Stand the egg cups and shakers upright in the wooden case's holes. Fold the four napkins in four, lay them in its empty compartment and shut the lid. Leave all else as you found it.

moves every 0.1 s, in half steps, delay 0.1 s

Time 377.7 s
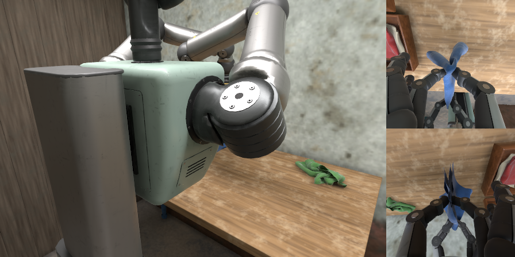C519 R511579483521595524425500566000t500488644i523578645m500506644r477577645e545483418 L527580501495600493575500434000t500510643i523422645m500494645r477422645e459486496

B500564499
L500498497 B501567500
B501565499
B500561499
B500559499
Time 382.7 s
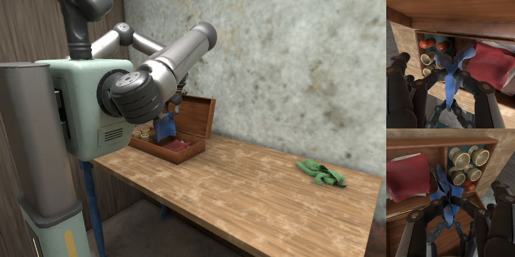C519 R450589545494585553421464549000t500489644i523578645m500506644r477577645e507496466 L465590563469592525569540439000t500510643i523422645m500494645r477422645e422489536

R508522491501500502500 L508520491
R512516487 L512516487
R515512484 L515514484
R517512483 L517512483
R520512480499500498500 L518510481499500498500
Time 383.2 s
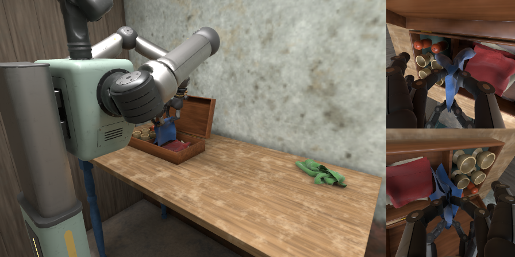C519 R452595543493584554421462548000t500489644i523578645m500506644r477577645e510500466 L467595561469591526568540439000t500510643i523422645m500494645r477422645e426492536

R521510479497502497500 L521508479
R518508479497502497500 L520508480497500497500
R517506483e506494492 L515508481
R514504488499500498500e503496495 L512506487497500497500
R506502492499500498500 L508502491
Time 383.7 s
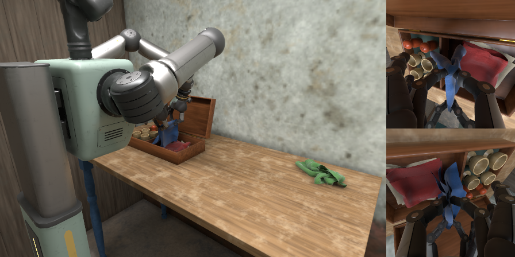C519 R457598538495585553421464550000t500489644i523578645m500506644r477577645e514500463 L473598556470592524569538439000t500510643i523422645m500494645r477422645e430495534

hold
hold
hold
hold
R500500497
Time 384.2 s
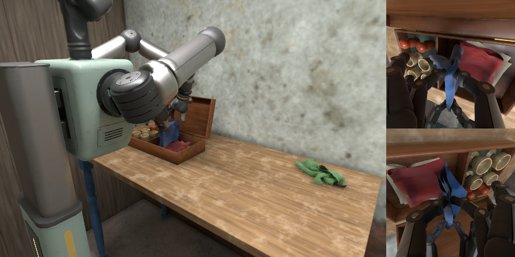C519 R458598537495585552421465550000t500489644i523578645m500506644r477577645e514499463 L474598555471593523569537438000t500510643i523422645m500494645r477422645e430495534

hold
hold
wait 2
L499500498
R500504497 L500506497
R503510495 L503510495
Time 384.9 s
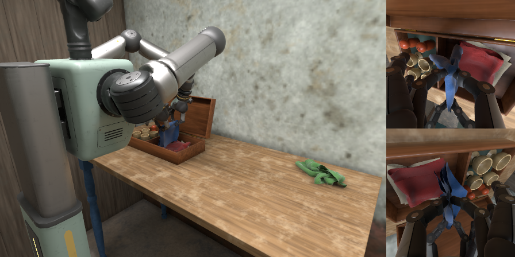C519 R458598537495585552421465550000t500489644i523578645m500506644r477577645e514499463 L474598555471593523569537438000t500510643i523422645m500494645r477422645e430495534

R511512488 L509510489
R517510483499502498500 L517508483
R521506479 L521508479500500497500
R521506479 L521506479
R520508480499500498500 L520508480499500498500
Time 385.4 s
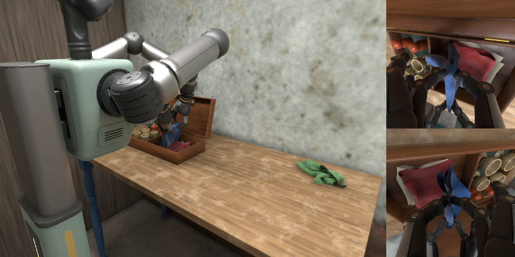C519 R462601534496586552421466551000t500489644i523578645m500506644r477577645e517501461 L478601552472593523570537438000t500510643i523422645m500494645r477422645e433497533

R520510480 L520510480
R518514481499500498500e511502491 L518514481499500498500
R517516483499502498500 L517516483
R514514485 L514516485499500498500
R509512489499500498500 L509512489
